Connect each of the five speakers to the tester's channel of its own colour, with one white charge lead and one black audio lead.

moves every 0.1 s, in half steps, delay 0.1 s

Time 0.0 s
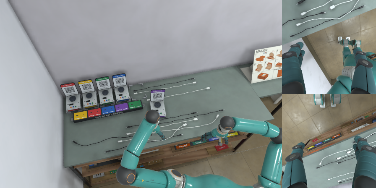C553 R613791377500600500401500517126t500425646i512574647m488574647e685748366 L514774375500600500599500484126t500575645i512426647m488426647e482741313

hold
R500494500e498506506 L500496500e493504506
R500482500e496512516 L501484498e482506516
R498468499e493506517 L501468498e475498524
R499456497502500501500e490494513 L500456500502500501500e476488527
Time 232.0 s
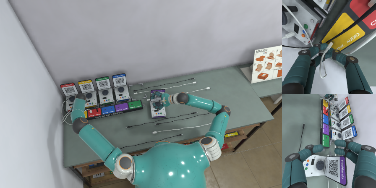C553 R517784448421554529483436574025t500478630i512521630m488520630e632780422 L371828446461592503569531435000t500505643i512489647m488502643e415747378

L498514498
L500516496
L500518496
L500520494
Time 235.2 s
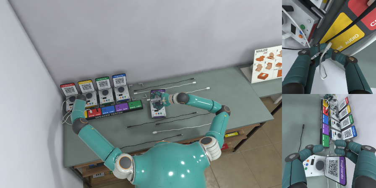C553 R517783448421554529483435574025t500478630i512521630m488520630e632779422 L372831445462592503569531435000t500502642i512487648m488503642e414748378

Lt500517503i500494499m500479504
Lt500519504i500493499m500480504
Li500492500m500483504
Lt500507501i500494500
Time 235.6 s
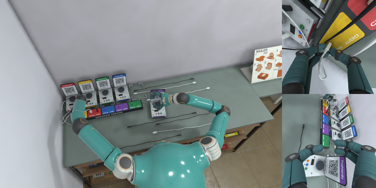C553 R517784448421554529483436574025t500478630i512521630m488520630e632779422 L372831445462592503569531435011t500514644i512483647m488488645e414748378

Li500498500
Lm500499500
Li500501500
Li500501500
Li500501500
hold
R500500500494504502500 L500500500
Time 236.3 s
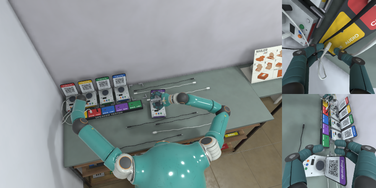C553 R517784448421554529483436574025t500478630i512521630m488520630e632779422 L372831445462592503569531435024t500521645i512479647m488480647e414748378

R500500500468522513500 L500486502
R500500502440542523500 L502468502
R500502500425552527500 L506456506
R500500500423554527500 L510452512e510474506
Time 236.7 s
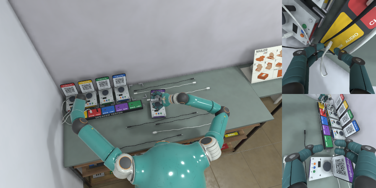C553 R517784448421554528501455589025t500478630i512521630m488520630e631782421 L372828446462592503569531435024t500521645i512480646m488480647e414746378

R500500500423554529500 L516456520
R500500500423554529500t500496500i500504500m500504500 L521458526t500497500i500503500m500503500
R500502500423554527500t500494500i500506500m500507500 L523456526t500493498i500505499m500506498
R500500500425554527500 L524450524500500498500t500497500i500503500m500502500
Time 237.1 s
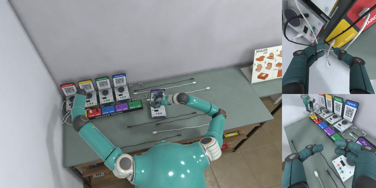C553 R517784448421554529542514590026t500478630i512521630m488521630e628789421 L375818449462592503569531435023t500521645i512480647m488481647e417742379

R500500500423554529500m500504500 L528442515504496494500t500492497i500506498m500507498
R500500500423552529500e474538494 L534438505508490490500t500502501i500499501m500499501
R500500500425552527500 L536446501510484484500t500502501i500499501
R500502500423554527500 L538458501512480478500i500498501
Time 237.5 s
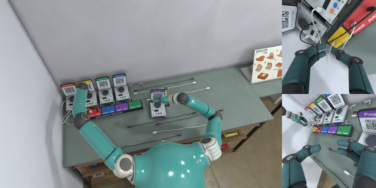C553 R517784448421554529561566544037t500472630i512526630m488527631e623796420 L382805453465594505573530438011t500514644i512485646m488486646e418736379

R500500500423554527500 L542466503514478476500
R500500500423554529500 L544468501514478476500
R500500500423554529500 L546470501512480476500
R498494500430550525500 L546472501510480474500
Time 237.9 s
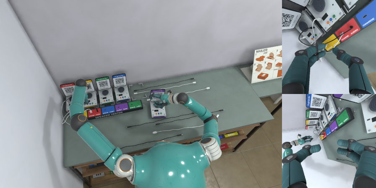C553 R517784448421554529548584475038t500472630i512527630m488527631e617803418 L391797454480598510586522453017t500518645i512483647m488483647e417731375

R492474498456530515500 L546472501508478474500
R484450494484512504500 L546474501508478474500
R460444483488506490500 L548476501508478474500
R437454471480508480500 L548478501506478474500
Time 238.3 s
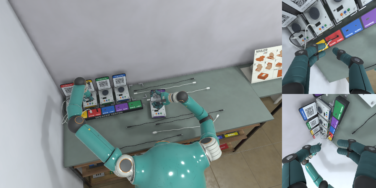C553 R516778447421555529528573437038t500472630i512527630m488527631e610803421 L402790454497599516595507469017t500518645i512483647m488483647e415729371

R421480464478512476500e393430542 L548480503504480474500e498488488
R417510462479514474500e403436528 L548480503505480472500
R421536462477514474500e424444517 L550480501505480472500
R429550467476514476500e434452509 L550480501503480472500
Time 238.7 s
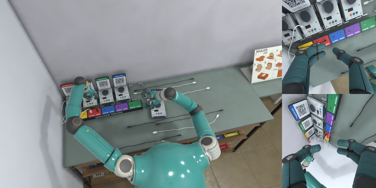C553 R500774440435572524534556425038t500472630i512527630m488527631e589787430 L413785454514597521598489485017t500518645i512483647m488483647e414727369

R437562471478516476500e438464503 L552480501503480472500
R442572475481516474500e436478495 L552482501501480472500
R450578477481516474500e442478493 L550480503501480472500
R456582479481516474500e446486489 L552482503499480472500
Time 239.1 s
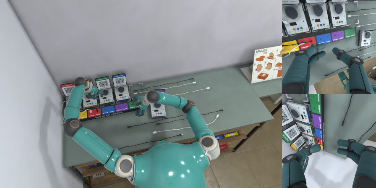C553 R486788433453587518533536413038t500472630i512527630m488527631e575779431 L425781455530592525595469500017t500518645i512483647m488483647e412727366

R464586485483518472500e442504481 L552484501497482472500
R470588487485518472500 L552484503497482470500
R474590490485518472500 L552486501497482470500
R478592492487518472500 L552486501495482470500
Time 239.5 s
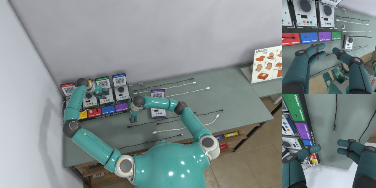C553 R477810429478597508525514404038t500472630i512527630m488527631e558779426 L438776455548583530583447516017t500518645i512483647m488483647e411727363

R484592494489520472500 L552486503495484470500
R490590496489518474500 L552488503495486474500
R494578498492512482500 L548486501496490482500
R496558500 L542488501498496492500
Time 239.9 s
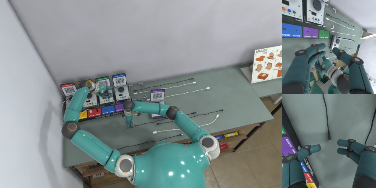C553 R475828428497600501514501401038t500472630i512527630m488527631e549781420 L449773456559574532569433526017t500518645i512483647m488483647e410728363

R498530500 L528492501
R502510500500500500500
R500500500
hold
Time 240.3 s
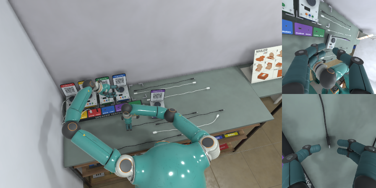C553 R474836428500600500512500401038t500472630i512527630m488527631e547784418 L455771456561572533567431528017t500518645i512483647m488483647e410728363

hold
hold
R494526502500490502500t500506500i500495500m500495500
R488548504500480502500
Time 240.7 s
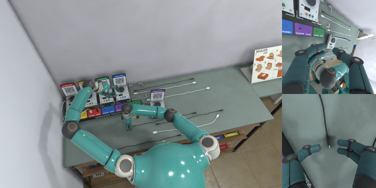C553 R474836428500600500513500401038t500472630i512527630m488527631e547784418 L455771456561572533567431528017t500518645i512483647m488483647e410728363

R492546502500484500500m500495500
R498530500t500500499i500501500m500500499
R500522500t500501499i500499500m500499500
R500516500t500497500i500500501
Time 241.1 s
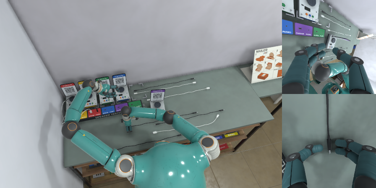C553 R473845428500600500522500402028t500477629i512523630m488523630e546787416 L455772456561572533567431528017t500518645i512483647m488483647e410728363

R500508500t500499500i500497500m500498500
Rt500502499i500496499m500496499
Rt500504498i500495499m500495499
Rt500505498
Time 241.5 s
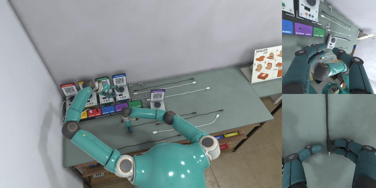C553 R473846428500600500522500402026t500477628i512520630m488520629e546787415 L455771456561572533567431528017t500518645i512483647m488483647e410728363

R500504500i500497500m500497500
Rt500503500i500497500m500497500
hold
Rt500502500i500497500m500497500
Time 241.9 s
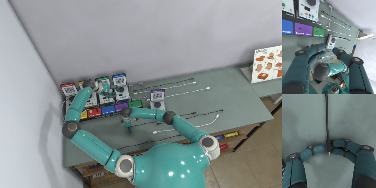C553 R473846428500600500522500402018t500481627i512517629m488517628e546788415 L455771456561572533567431528017t500518645i512483647m488483647e410728363

Rt500502500i500497500
Rt500502500m500497501
Rt500502500i500498501
Rt500503500i500498501m500498501
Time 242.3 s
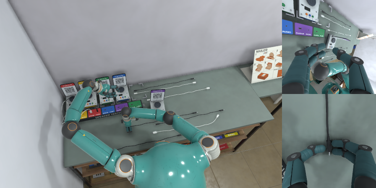C553 R473846428500600500522500402013t500484627i512514628m488514628e546788415 L455771456561572533567431528017t500518645i512483647m488483647e410728363

Ri500498500m500498500
Rt500503500i500497500m500497500
hold
Ri500497500m500497500
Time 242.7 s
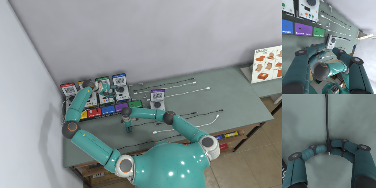C553 R472846428500600500522500402008t500486627i512512629m488512628e546788415 L455771456561572533567431528017t500518645i512483647m488483647e410728363

R500502502t500502499
R500500502t500503499
Ri500498500m500497500
Ri500497500
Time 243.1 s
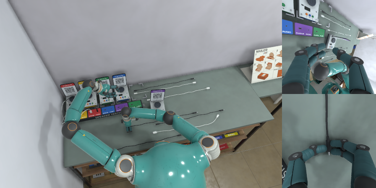C553 R472846428500600500522500402007t500487628i512511629m488511629e546788415 L455772456561572533567431528017t500518645i512483647m488483647e410728363

hold
Rt500503499
Ri500497499m500497499
Rt500504499
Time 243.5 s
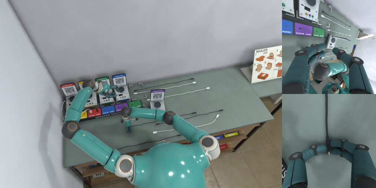C553 R472846428500600500522500402006t500487628i512510629m488510629e546787415 L455771456561572533567431528017t500518645i512483647m488483647e410728363

R502498502m500496499 L502500502
R512478504i500496499 L508500500e504492500
R524454508500498504500 L518498498
R540438513504492514500e565500539 L528496497
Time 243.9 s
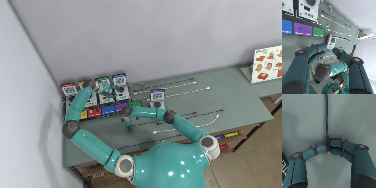C553 R474843429500600500522500402006t500487629i512510630m488510630e547787416 L456771456561572533566431528017t500518645i512483647m488483647e411727363

R550434517510484522500e591510546 L534498495
R556434519511482528500 L536498495
R558436519511482528500 L534498495
R560438521513480528500 L534496495
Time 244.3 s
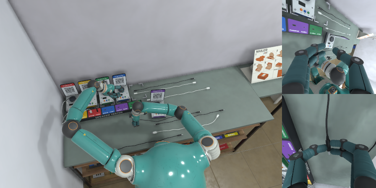C553 R485828433481598507531512406006t500487629i512510630m488510630e565788426 L463771455561572533567431528017t500518645i512483647m488483647e412726363

R560442521515480528500 L534498495
R560442521515482528500 L534498495
R562442523517482526500 L534498495
R562444523517482526500 L536498495
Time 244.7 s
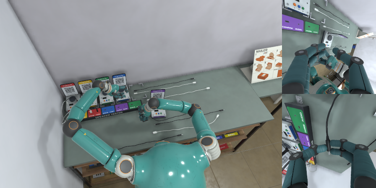C553 R498815438459590515540532414006t500487629i512510630m488510630e588788430 L471770454561572533567431528017t500518645i512483647m488483647e413724364

R562446523517484526500 L534498495e510486504
R562446523519484526500 L534498493
R562448525521484526500 L534498493
R564450525522486524500 L534500495
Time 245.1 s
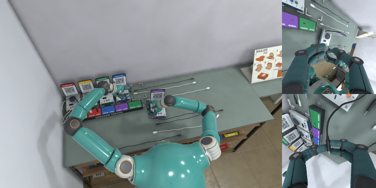C553 R511802443440577521541553426006t500487629i512510630m488510630e611788428 L478770452561572533567431528017t500518645i512483647m488483647e414722364

R564448525524486524500 L534498495
R564448525523486526500 L534498495500500498500
R562450523522488524500 L534498495
R552458521516494516500 L534498495
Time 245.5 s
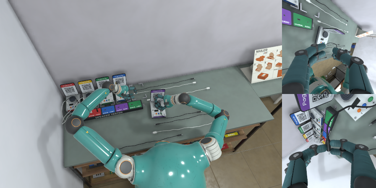C553 R525790449424560527536572441006t500487629i512510630m488510630e632788419 L486770451561572533566431528017t500518645i512483647m488483647e416720366

R538468517512494504500 L534498493
R520484510532478491500 L534500493
R506496504558458479500 L534500495
R500502500570450475500 L534500495e516486508
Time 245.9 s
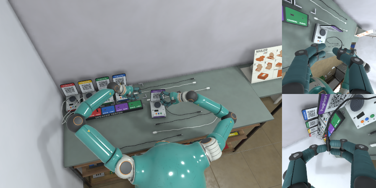C553 R532784451421554528543582463006t500487629i512510630m488510630e641785413 L494769450561572533566431528017t500518645i512483647m488483647e419718368

R500500500575448473500 L534500493e518482506
R500500500575448473500 L534500493
R500500500575448473500 L534500493
R500500500575448473500 L534500493
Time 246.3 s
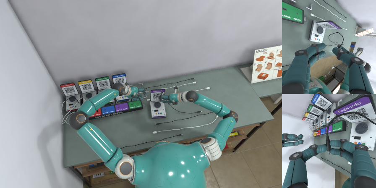C553 R532784452421554528561573530006t500487629i512510630m488510630e643782413 L501769448561572533566431529017t500518645i512483647m488483647e422715369

R500500500572448475500 L534502493
R500500498572448475500 L534502493
R500500500575448473500 L534502493
R500500500575448473500 L534502493
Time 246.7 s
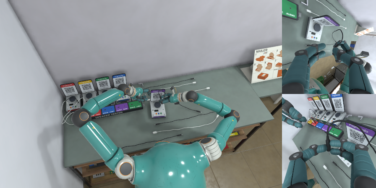C553 R532784451421554528549529582006t500487629i512510630m488510630e644779413 L509770447561572532566431529017t500518645i512483647m488483647e426713372

R500500500575448473500 L534504491
R500500500575450473500 L532506491
R500500500574450475500 L530508491
R500500500572448475500 L524508490
